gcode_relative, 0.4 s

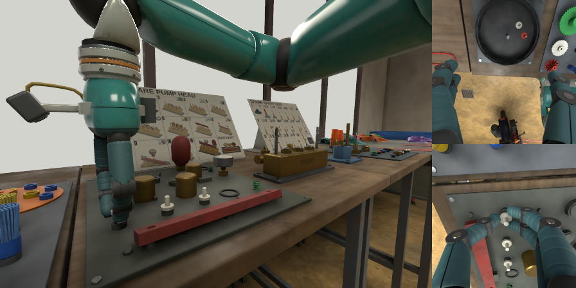R 410 -78 28, 4 0 -100, 100 0 4, 9, tips 0 -14 145, 12 12 146, -12 13 146. L 400 484 192, 0 0 -100, 0 -100 0, 126, tips 0 75 145, 12 -74 147, -12 -74 147. Base. Head -34 6. Camera 162 -52 126, 82 -56 -10, -57 -82 0

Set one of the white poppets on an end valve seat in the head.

T1 G91 G1 X2.2 Y-38.1 Z64.6 A0.0 B0.0 C0.0 S0.0
